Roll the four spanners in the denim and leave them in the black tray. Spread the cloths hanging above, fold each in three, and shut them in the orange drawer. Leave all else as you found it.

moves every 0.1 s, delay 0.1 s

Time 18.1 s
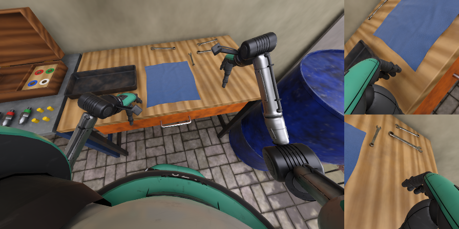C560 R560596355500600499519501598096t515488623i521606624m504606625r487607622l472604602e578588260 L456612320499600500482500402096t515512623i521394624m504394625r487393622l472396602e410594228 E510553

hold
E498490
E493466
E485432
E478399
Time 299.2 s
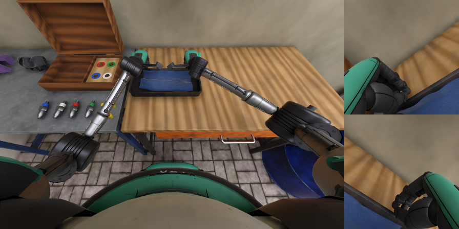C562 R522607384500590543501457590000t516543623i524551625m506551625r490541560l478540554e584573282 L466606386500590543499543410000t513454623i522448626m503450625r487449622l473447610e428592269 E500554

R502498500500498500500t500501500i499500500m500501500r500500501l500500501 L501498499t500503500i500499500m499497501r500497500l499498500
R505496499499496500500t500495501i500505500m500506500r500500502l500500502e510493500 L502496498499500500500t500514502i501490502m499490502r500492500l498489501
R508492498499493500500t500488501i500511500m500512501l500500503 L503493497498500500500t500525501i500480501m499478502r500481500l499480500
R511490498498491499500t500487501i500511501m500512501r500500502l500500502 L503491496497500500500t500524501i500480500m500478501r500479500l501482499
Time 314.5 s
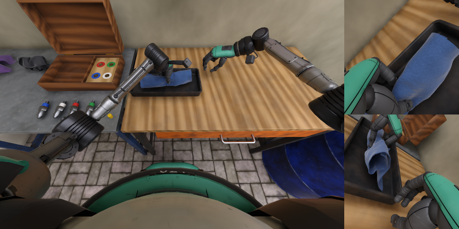C562 R549604373476597509408474531020t515529624i524564625m506565626r490540566l479539559e599555284 L496609363500600500482500402005t517471625i523450626m504452626r487451621l472450610e432583282 E500554

hold
L500498499500500501500
L500498499501501503500
L501496499501501505500
L501495499501501506500
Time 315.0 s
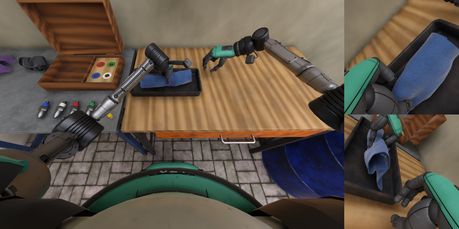C562 R548604373476597509408474531020t515529624i524564625m506565626r490540566l479539559e599555284 L496609363498600500481500402005t517471625i523450625m504452626r487451621l472450610e432582282 E500554

L501494498501501507500
L500494497501502507500
L501493497502502507500
L501493497502501507500
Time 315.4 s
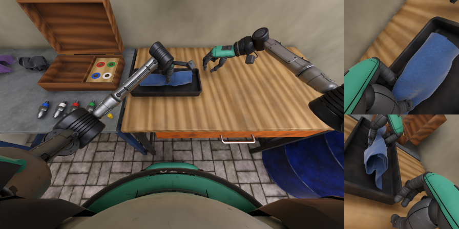C562 R548604373476597509408474531020t515529624i524564625m506565626r490540566l479539559e599555284 L496608362489599502479500402005t517471625i523450626m504452626r487451621l472450610e433581284 E500554

L501492495501501506500
L500491493500501504500
L500490491500501503500e497496502
L500490490501501503500e496497502
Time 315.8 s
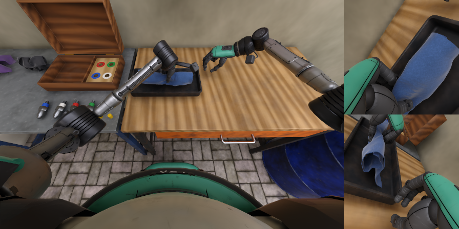C562 R548604373476597509408474531020t515529624i524564625m506565626r490540566l479539559e599555284 L496605360482598504478500403005t517471625i523450625m504452626r487451621l472450610e434580285 E500554

L500489490501501503500e497498501
L500491489500500503500e498499500
L500491491500500502500
L500493493
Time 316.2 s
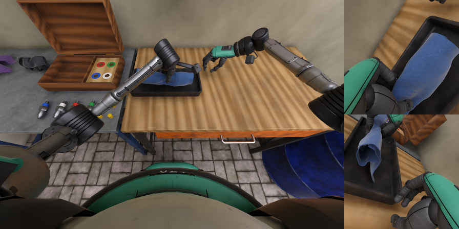C562 R548604373476597509408474531020t515529624i524564625m506565626r490540566l479539559e599555284 L496601357478597506477500403005t517471625i523450625m504452626r487451621l472450610e432579285 E500554

L500496496500500501500
hold
L501498499
hold
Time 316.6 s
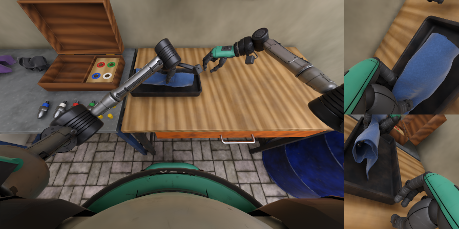C562 R549604373476597509408474531020t515529624i524564625m506565626r490540566l479539559e599555284 L496600355477597506477500403005t517471625i523450625m504452626r487451621l472450610e432579285 E500554

hold
hold
hold
hold
